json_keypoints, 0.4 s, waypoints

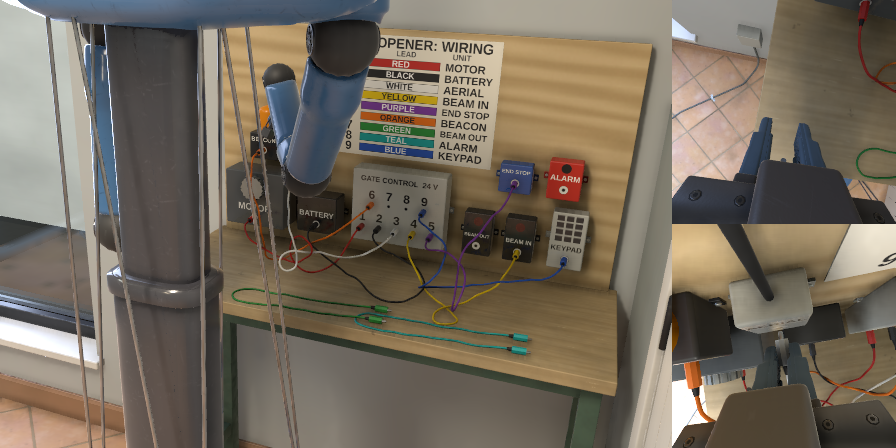R 605 83 270, 49 -1 -87, -2 -100 1, 13. L 369 310 184, 39 0 -92, 1 -100 0, 27. Base. Camera -986 -597 699, 89 32 -34, 35 -94 3
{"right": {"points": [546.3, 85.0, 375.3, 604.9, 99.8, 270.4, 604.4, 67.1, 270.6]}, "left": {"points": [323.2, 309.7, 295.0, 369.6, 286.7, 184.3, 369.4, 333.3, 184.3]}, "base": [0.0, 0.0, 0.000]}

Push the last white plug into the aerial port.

{"right": {"points": [556.9, 84.6, 375.3, 615.8, 93.9, 270.7, 615.6, 73.9, 270.7]}, "left": {"points": [322.9, 309.8, 295.0, 369.4, 286.7, 184.3, 369.1, 333.4, 184.3]}}
